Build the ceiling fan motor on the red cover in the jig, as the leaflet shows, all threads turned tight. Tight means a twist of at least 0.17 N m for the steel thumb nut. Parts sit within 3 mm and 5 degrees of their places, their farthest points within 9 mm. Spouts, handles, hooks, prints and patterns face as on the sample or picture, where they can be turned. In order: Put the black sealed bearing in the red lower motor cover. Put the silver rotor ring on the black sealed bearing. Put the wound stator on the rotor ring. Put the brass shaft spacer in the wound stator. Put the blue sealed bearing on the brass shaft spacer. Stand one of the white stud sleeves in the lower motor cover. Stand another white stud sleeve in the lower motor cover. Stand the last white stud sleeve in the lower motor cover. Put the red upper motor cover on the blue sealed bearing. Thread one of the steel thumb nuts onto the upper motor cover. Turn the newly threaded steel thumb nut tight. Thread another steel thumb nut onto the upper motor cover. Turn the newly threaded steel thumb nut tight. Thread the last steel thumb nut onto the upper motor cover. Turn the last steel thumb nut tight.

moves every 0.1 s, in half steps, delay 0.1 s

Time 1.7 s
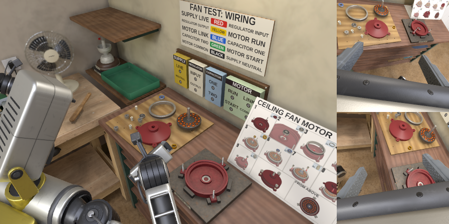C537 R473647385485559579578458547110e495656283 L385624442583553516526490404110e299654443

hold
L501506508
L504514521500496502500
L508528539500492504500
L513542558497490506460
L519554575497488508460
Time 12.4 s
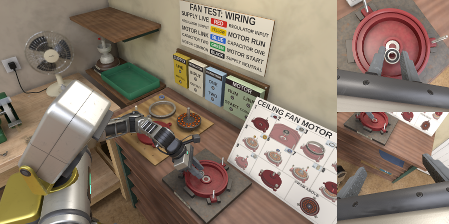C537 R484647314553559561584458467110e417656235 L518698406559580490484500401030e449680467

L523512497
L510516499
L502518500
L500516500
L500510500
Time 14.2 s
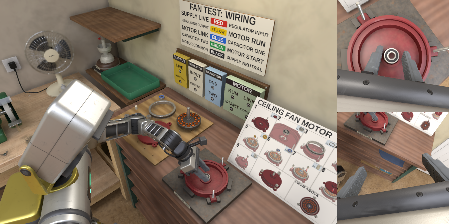C537 R484647314553559561584458467110e417656235 L522699405556582491485500401038e452680465

L498504500506500533500
L498504500506500535475
L498504502504500535500
L498502502506500535500
L496502500506500535500e530466471
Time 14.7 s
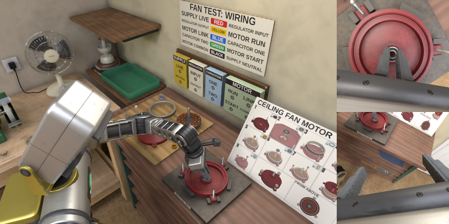C537 R484647314553559561584458467110e417656235 L522700406528596496484500401013e461674457

L496502500506500533500e529458473
L496500502506500533500e527454473
L498502502504500531500e526458471
L500508500502500520500
L498518500e502492498
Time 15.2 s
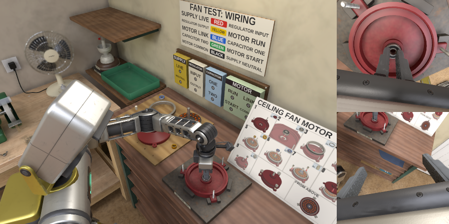C537 R484647314553559561584458467110e417656235 L521701406500600500484500401013e467664450

L498526500e497500506
L500532502502500500500e498504504
L500542502502500502500e498510502
L500550502
L500550502500500504500
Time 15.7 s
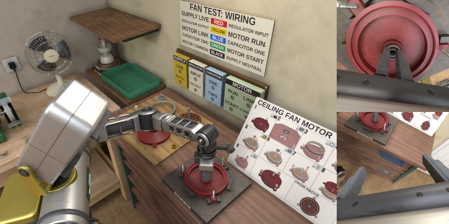C537 R483647314554559561584458467110e417656235 L521703405501600500484500401013e467662451

hold
hold
L500530502
L500512502500500500500
L500492502
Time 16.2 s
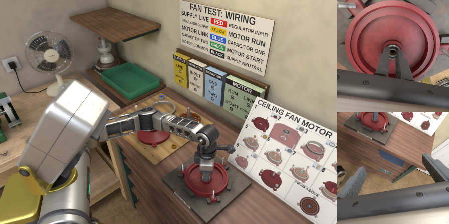C537 R484648314553559561584458467110e417656235 L521703405500600500484500401013e467662451

L500474504500498498500e502476504
L492460519500494498500e491466521
L483462540500490496540e479470540
L474472567499484494540e460470566
L466480587499480492540e447474578
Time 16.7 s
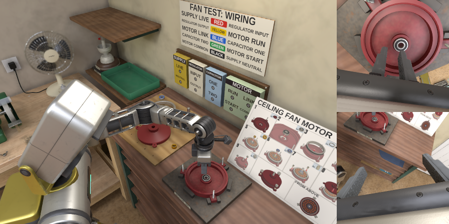C537 R484647314553559561584458467110e417656235 L518695414503600500491500400052e462655459

L460488598499476492536
L458490600499472492500
L458494602501470492500
L460496604501470490500
L460498604503468490500
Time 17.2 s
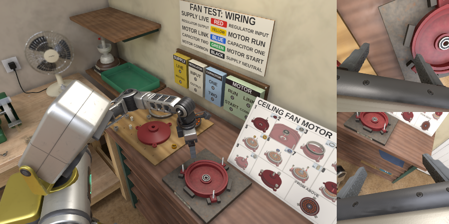C537 R484647314553559561584458467110e417656235 L507692441512599502517500401088e442654479

L460498604503468490500
L460500604503468490500
L457502606505466491500
L457502606505466491500
L460502604505466491500
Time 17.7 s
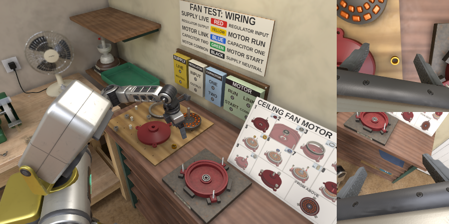C537 R484647314553559561584458467110e417656235 L496692469519598510546500411088e420655489

L459504606505468491500
L457504606507468491500
L457504606507468493500
L459506606507470493500
L459506606507472493500
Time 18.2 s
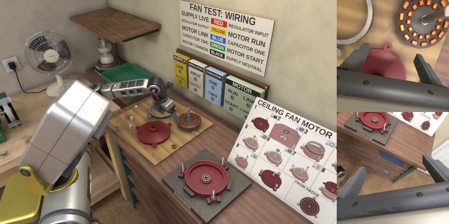C537 R484647314553559561584458467110e417656235 L485693497522595521570499429088e402655491

L457508606509474495500
L463510596506476497500
L468512585504480496500
L479514562504486496500
L487514539504492498500
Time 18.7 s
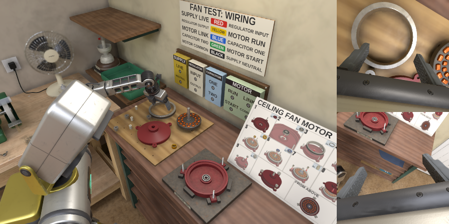C537 R484647314553559561584458467110e417656235 L476696521521593530583499444088e394654491

L494510519
hold
hold
hold
L504510502
L505522507
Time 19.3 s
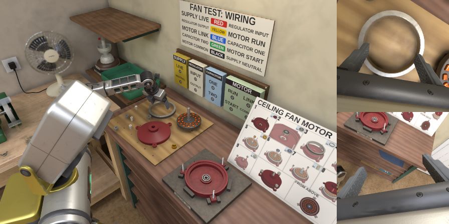C537 R484647314553559561584458467110e417656235 L475698524521593532584500445088e394654491

L507534511
L507538513
L507534513
L505526509
L504514504
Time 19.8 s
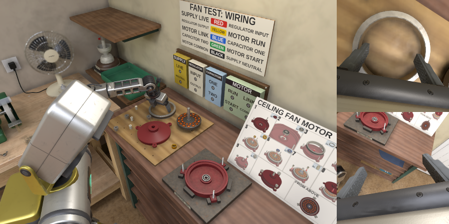C537 R484647314553559561584458467110e417656235 L477706527521593532584500445088e396656491

hold
hold
hold
L500500500500500500522
hold
hold
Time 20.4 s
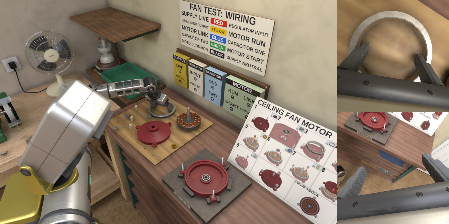C537 R484647314553559561584458467110e417656235 L477707527520593532584500445106e396656491

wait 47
L500492498
L500476498
L504456484500504498500
L507436461500508498500
L510436431500512500500
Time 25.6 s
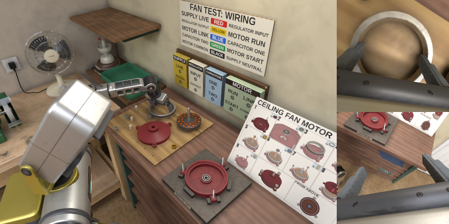C537 R484647315553559560584458467110e417656235 L477703525521593531583500444105e395655491

L517444409500516500500
L522456396500518498500
L527462390502518498500
L529468389502520498500
L531472389500522498500e538496502
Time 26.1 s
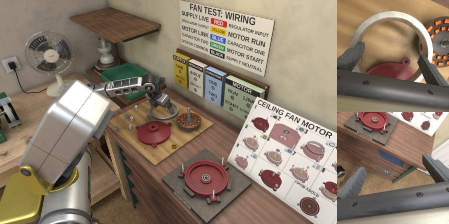C537 R484647314553559560584458467110e417656235 L482692500525593528573500432105e399655491

L531478387500522500500e546496501
L533478387500522500500e561496499
L535482387500522500500
L539482390500522498500
L541484390500524498500
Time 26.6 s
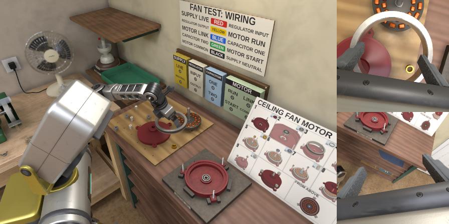C537 R484647314553559560584458467110e417656235 L491688470530593522558500419105e415655490

L541484392500524498500
L543486392500522498500
L543488392500522500500e589494464
L545490392500522500500e585490460
L547490395500522498500
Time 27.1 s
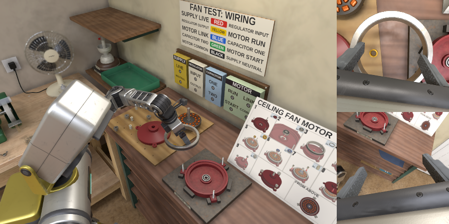C537 R484647314553559560584458467110e417656235 L503686441534593515540500408105e438654481

L548492397500520498500
L550494397500518500500
L552496403500516500500
L549498411498514498500
L540502430498512498500
